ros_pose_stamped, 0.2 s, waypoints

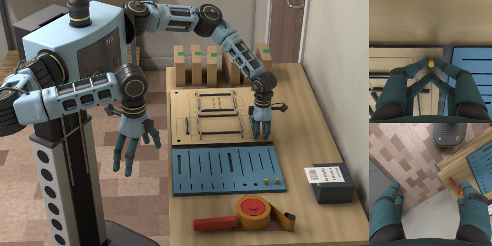R 437 -254 1168, 0 0 -100, 0 100 0, 112, tips 19 -66 131, 19 66 131, -19 66 131, -19 -66 131. L 484 415 833, 0 0 -100, 56 -83 0, 9, tips 19 14 130, 19 -11 130, -19 -6 131, -19 7 131. Base. Camera 1151 -1137 2056, -44 69 -57, 85 53 -2
right_pose: {position: {x: 0.4373, y: -0.2543, z: 1.1684}, orientation: {x: 0.000, y: -1.000, z: 0.000, w: 0.001}}
right_gripper: {position: 0.1117}
right_thumb: {thumb_x: 0.0186, thumb_y: -0.0658, thumb_z: 0.1312}
right_index: {index_x: 0.0186, index_y: 0.0657, index_z: 0.1312}
right_middle: {middle_x: -0.0186, middle_y: 0.0657, middle_z: 0.1312}
right_ring: {ring_x: -0.0186, ring_y: -0.0657, ring_z: 0.1312}
left_pose: {position: {x: 0.4838, y: 0.4146, z: 0.8328}, orientation: {x: -0.956, y: -0.295, z: 0.001, w: 0.001}}
left_gripper: {position: 0.0090}
left_thumb: {thumb_x: 0.0186, thumb_y: 0.0137, thumb_z: 0.1301}
left_index: {index_x: 0.0186, index_y: -0.0115, index_z: 0.1302}
left_middle: {middle_x: -0.0186, middle_y: -0.0060, middle_z: 0.1312}
left_ring: {ring_x: -0.0186, ring_y: 0.0070, ring_z: 0.1312}
base: {forward: 0.0000, left: 0.0000, turn_left: 0.000}

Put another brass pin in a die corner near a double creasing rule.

left_pose: {position: {x: 0.4840, y: 0.4149, z: 0.8380}, orientation: {x: -0.956, y: -0.295, z: 0.000, w: 0.001}}
left_gripper: {position: 0.0167}
left_thumb: {thumb_x: 0.0186, thumb_y: 0.0187, thumb_z: 0.1301}
left_index: {index_x: 0.0186, index_y: -0.0165, index_z: 0.1302}
left_middle: {middle_x: -0.0186, middle_y: -0.0110, middle_z: 0.1312}
left_ring: {ring_x: -0.0186, ring_y: 0.0120, ring_z: 0.1312}
base: {forward: 0.0000, left: -0.0001, turn_left: 0.000}
